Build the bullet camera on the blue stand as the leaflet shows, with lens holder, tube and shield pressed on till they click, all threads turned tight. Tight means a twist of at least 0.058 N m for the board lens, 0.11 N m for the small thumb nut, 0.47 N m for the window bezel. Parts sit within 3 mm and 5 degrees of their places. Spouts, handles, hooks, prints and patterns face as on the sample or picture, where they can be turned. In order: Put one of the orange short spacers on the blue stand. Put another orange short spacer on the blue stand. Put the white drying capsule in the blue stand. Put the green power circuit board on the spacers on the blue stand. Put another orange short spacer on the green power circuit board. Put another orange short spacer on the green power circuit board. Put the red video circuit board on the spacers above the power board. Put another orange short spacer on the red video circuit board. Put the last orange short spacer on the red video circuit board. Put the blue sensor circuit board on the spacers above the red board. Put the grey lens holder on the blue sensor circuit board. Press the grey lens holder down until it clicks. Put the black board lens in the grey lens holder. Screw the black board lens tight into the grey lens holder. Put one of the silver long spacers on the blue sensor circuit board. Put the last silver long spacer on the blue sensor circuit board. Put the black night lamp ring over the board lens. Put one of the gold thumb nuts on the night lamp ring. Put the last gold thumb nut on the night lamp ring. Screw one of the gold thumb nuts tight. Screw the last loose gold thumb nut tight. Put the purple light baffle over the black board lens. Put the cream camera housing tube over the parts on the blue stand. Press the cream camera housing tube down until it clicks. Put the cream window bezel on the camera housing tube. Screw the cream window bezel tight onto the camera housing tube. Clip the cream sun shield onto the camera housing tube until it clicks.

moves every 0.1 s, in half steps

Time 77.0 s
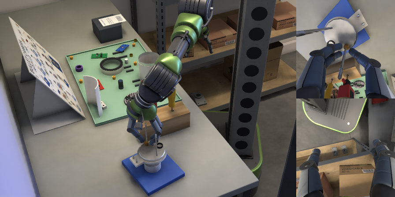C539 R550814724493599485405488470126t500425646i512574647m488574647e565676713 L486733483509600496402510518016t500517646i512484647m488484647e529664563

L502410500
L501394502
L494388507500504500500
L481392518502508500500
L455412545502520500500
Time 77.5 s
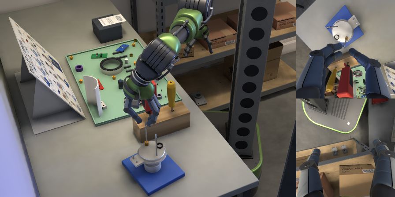C539 R550814724492599485405488470126t500425646i512574647m488574647e565676713 L484713485509600496403509521016t500517646i512484647m488484647e529664563

L430436572502530500500t500503500i500497500m500497500
L413462599502538500500
L412478615502542500500i500498500m500497500
L419490627502544500500
L428498633502546500500
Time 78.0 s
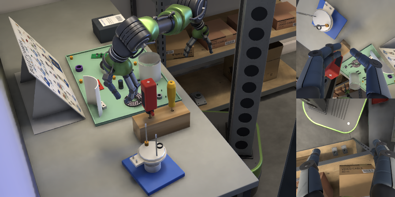C539 R550814724493599485405489470126t500425646i512574647m488574647e565676713 L467706505507600494412509546021t500520646i512481647m488481647e524667571

L437506637502546500500
L447512640502546500500
L456518644502544500500
L464522646502542500500
L472526647504542501500
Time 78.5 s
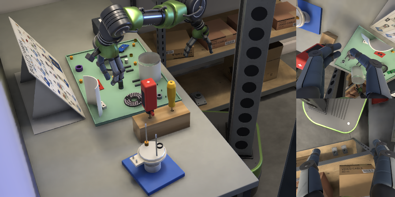C539 R550814724493599485405489470126t500425646i512574647m488574647e565676713 L457710533505600493430509571021t500520646i512481647m488481647e524671584

L478530647504542501500
L486532647504542501500
L494534649502540500500
L500536648502540500500
L507538647502538500500
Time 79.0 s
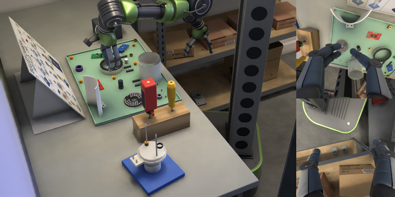C539 R550814724493599485405488470126t500425646i512574647m488574647e565676713 L454717563503600493453508588021t500520646i512481647m488481647e531675597

L513540645504538501500
L520540644504536501500
L528542644504536501500
L533542641502534500500
L539544639502534500500
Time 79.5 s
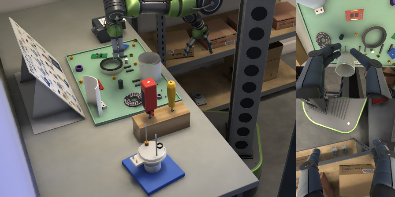C539 R550814724493599485405488470126t500425646i512574647m488574647e565676713 L458725592502600493477507597021t500520646i512481647m488481647e542677606

L546546636502532499500
L555552632504530499500
L562558623504526499500
L563572607504522499500
L558582585502518500500
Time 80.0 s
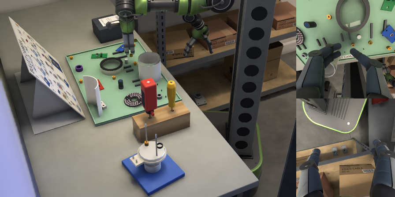C539 R550814724493599485405488470126t500425646i512574647m488574647e565676713 L469737618501600494496506600021t500520646i512481647m488481647e554676608

L544582558
L528572531
L513548513502502500500
hold
R500500500
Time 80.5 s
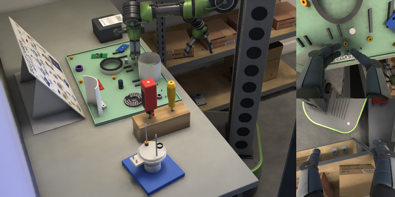C539 R550814724493599485405488470126t500425646i512574647m488574647e565676713 L473749623501600495500505600021t500520646i512481647m488481647e558676607

hold
hold
hold
hold
L500500498
hold
hold
L500500498
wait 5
L502514500
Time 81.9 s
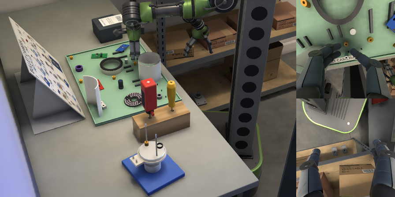C539 R550814724493599485405488470126t500425646i512574647m488574647e565676713 L473749623501600495500505600021t500520646i512481647m488481647e557676607

L504526499
L504532499
L502530499
L500526500
L502522500
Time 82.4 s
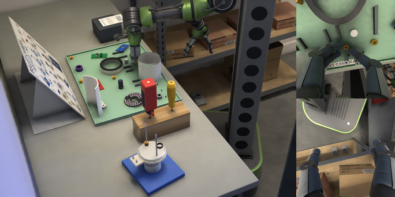C539 R550814724492599485405488470126t500425646i512574647m488574647e565676713 L473755623501600495500505600021t500520646i512481647m488481647e556676607

L502516500
hold
hold
Lt500501500
Lt500496500i500504500m500505500
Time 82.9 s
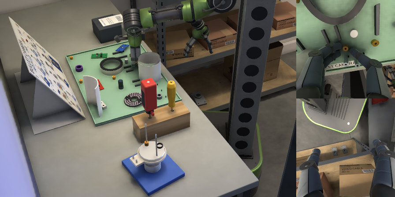C539 R550814724492599485405488470126t500425646i512574647m488574647e565676713 L473756623501600495500505600021t500519645i512481647m488481647e556676607

Lt500495500i500505500
Li500505500m500505500
Lt500494500i500505500m500506500
Lt500494500i500505500m500505500
Lt500494500i500505500m500506500
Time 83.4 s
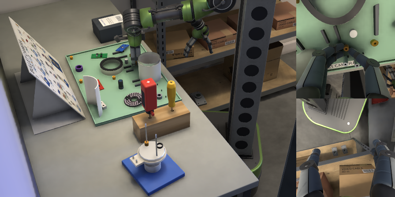C539 R550814724492599485405488470126t500425646i512574647m488574647e565676713 L473756623501600495500505600009t500514646i512488647m488489647e556676607

Lt500493500i500506500m500506500
Lt500498499i500501500m500506500
Lt500495498i500503499m500501499
hold
hold
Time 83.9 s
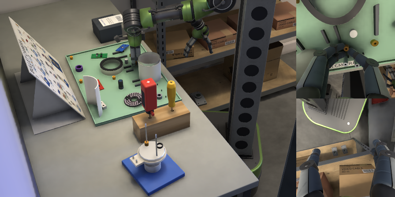C539 R550814724492599485405488470126t500425646i512574647m488574647e565676713 L473756623501600495500505600005t500513646i512489647m488493646e556676607

Lt500496499
hold
hold
L499484496
L494464492500496500500
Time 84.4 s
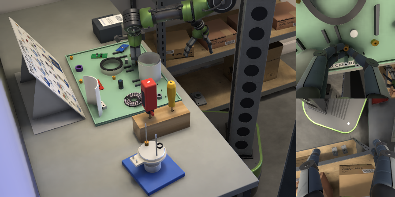C539 R550814724492599485405488470126t500425646i512574647m488574647e565676713 L473755623501600495500505600004t500512646i512489648m488493646e556676607

L474438480500490500500
L457420463500482500500
L444408442500474500500
L440404424500468500500
L441404408498464500500
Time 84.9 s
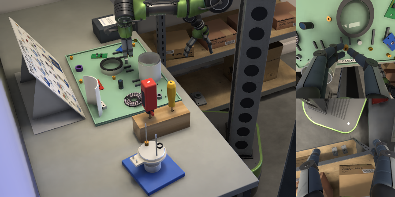C539 R550814724493599485405488470126t500425646i512574647m488574647e565676713 L464739613501600496485505599004t500512646i512489648m488493646e552676608

L446408397498460500500
L454412389498458500500
L462416382500458500500
L471422378500458500500
L479426372498456500500
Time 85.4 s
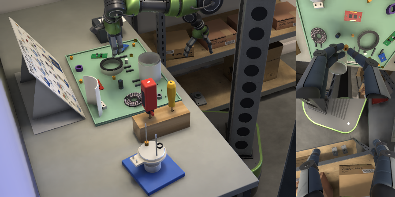C539 R550814724493599485405488470126t500425646i512574647m488574647e565676713 L455722590503600496457504590004t500512646i512489648m488493646e542677606

L485432369498454500500
L495436365498454500500
L501442363498454500500
L508446360498456500500
L514452360498456500500
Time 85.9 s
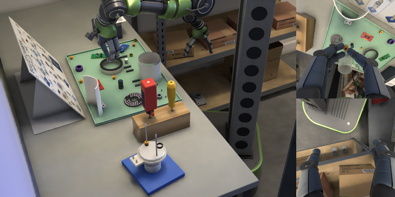C539 R550814724493599485405488470126t500425646i512574647m488574647e565676713 L454710562504600497431505572004t500512646i512489648m488493646e533676599

L521456359500454500500
L526460360500454500500
L531464359498454500500
L537468359498454500500
L543472360498454500500
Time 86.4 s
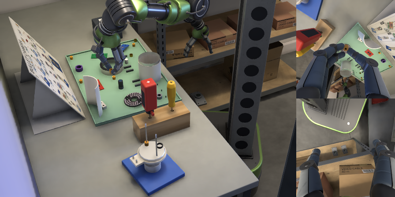C539 R550814724493599485405488470126t500425646i512574647m488574647e565676713 L459702534505600499411505546004t500512646i512489648m488493646e527673588

L549476361498454500500
L553480362498456500500
L559484364498454500500
L562488367498454500500
L568494368498454500500
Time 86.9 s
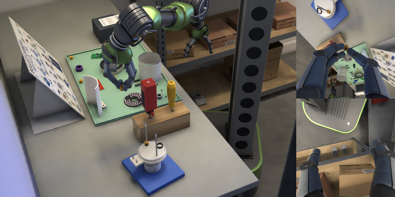C539 R550814724493599485405488470126t500425646i512574647m488574647e565676713 L470699506505600501401505516004t500512646i512489648m488493646e526669575

L573500371498454500500
L579506375498454500500
L582516379498454500500
L583528390498456500500
L580540404498458500500
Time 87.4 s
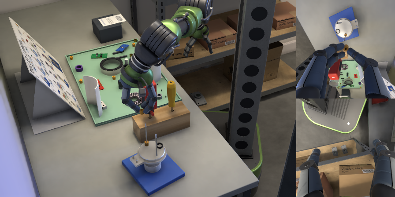C539 R550814724493599485405488470126t500425646i512574647m488574647e565676713 L485703481505600503401506484004t500512646i512489648m488493646e528664563

L563548431498468500500
L545550457498476500500
L523536481
hold
hold
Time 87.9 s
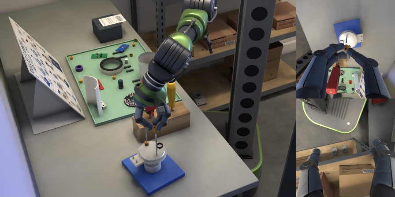C539 R550814724492599485405488470126t500425646i512574647m488574647e565676713 L492710473505600503405506471004t500512646i512489648m488493646e531662559

hold
hold
L501498502
hold
hold
L501496504
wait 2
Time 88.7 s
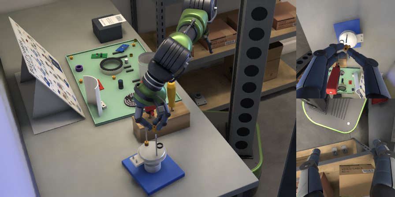C539 R550814724493599485405488470126t500425646i512574647m488574647e565676713 L492710473505600502405506471004t500512646i512489648m488493646e531662559

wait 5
L505504495499500496500
L507510487496500491500
L507516487
L506522493
L504536499
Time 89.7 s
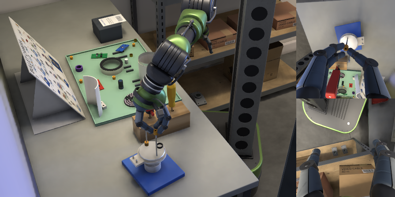C539 R550814724493599485405488470126t500425646i512574647m488574647e565676713 L493713471509600501405509471004t500512646i512489648m488493646e530662558

L503550503
L501566502
L501574502
L501578502
L501574502
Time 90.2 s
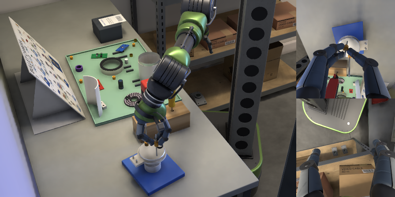C539 R550814724492599485405488470126t500425646i512574647m488574647e565676713 L493726471509600501405509471004t500512646i512489648m488493646e530661558

L501562502
L501544502t500499499i500503498
L501526502t500499500i500501500
Lt500501500i500499500m500499500
Lt500502500i500498500m500497500
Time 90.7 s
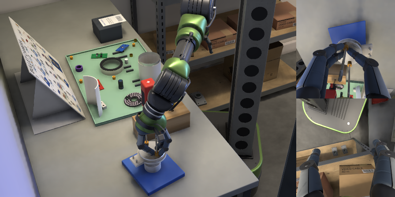C539 R550814724493599485405488470126t500425646i512574647m488574647e565676713 L493735471509600501405509471005t500512646i512488648m488492646e530661557

Lt500504500i500497500m500496500
Lt500505500i500496500m500495500
Lt500505500i500496500m500494501
Li500498499
Lt500503500
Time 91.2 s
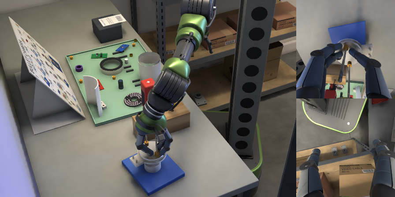C539 R550814724492599485405488470126t500425646i512574647m488574647e565676713 L493735471509600501405509471015t500517646i512483647m488486647e530661557

hold
Lm500499500
Li500501500
Lt500501500
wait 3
L502472500
L502444500t500499500
L502412500
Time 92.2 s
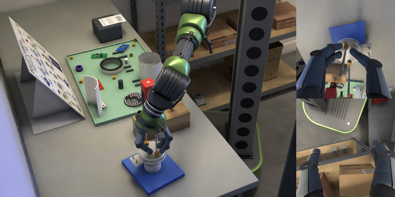C539 R550814724493599485405488470126t500425646i512574647m488574647e565676713 L493732471509600501405509471017t500519645i512484647m488484647e530661558

L501394504
L495388511500502500500t500499500
L485392521500506500500
L460414548500514500500
L435436577500520500500t500504500i500495500m500496500
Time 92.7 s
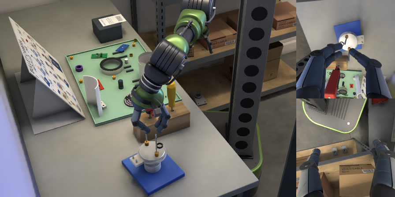C539 R550814724492599485405488470126t500425646i512574647m488574647e565676713 L490711474509600500404509474016t500517645i512484647m488484647e530663560

L417458602502526500500m500495500
L410470614502530500500t500504500
L411478619502532500500
L414484622501534502500
L419492625501536502500
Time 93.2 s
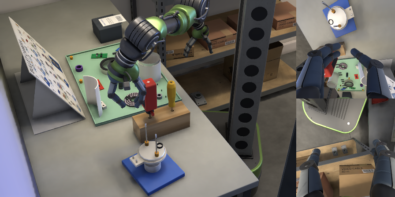C539 R550814724493599485405488470126t500425646i512574647m488574647e565676713 L473705496509600498401509494025t500522645i512480647m488480647e526667571

L423498628501538502500
L430504634501540502500
L435510637501542502500
L445518639501542502500
L455526641501542502500
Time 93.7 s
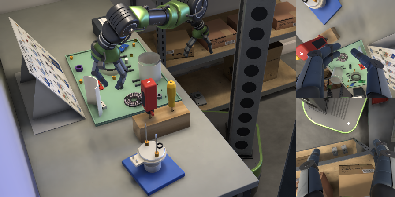C539 R550814724493599485405489470126t500425646i512574647m488574647e565676713 L458706522507600496403508521025t500522645i512479647m488479647e526671584

L465534642501542502500
L475540642503544503500
L485546642503542503500
L494550640504542501500
L502554640502540500500
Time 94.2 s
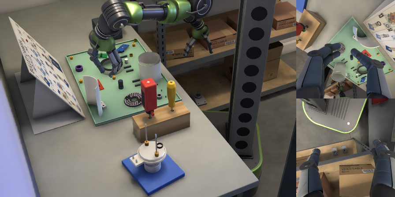C539 R550814724493599485405488470126t500425646i512574647m488574647e565676713 L452715551505600496413506549025t500522645i512479647m488479647e532675596

L508556640502538500500
L513556639501536502500
L517558638503536503500
L521558636504534501500
L523560637504532501500
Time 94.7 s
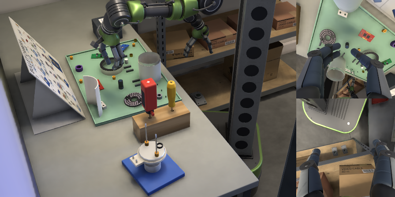C539 R550814724493599485405488470126t500425646i512574647m488574647e565676713 L454727578503600496429505570025t500522645i512479647m488479647e543677606

L525560637502532500500
L526560635502530500500
L526558635502530500500
L526558635504528501500
L526556633504526501500
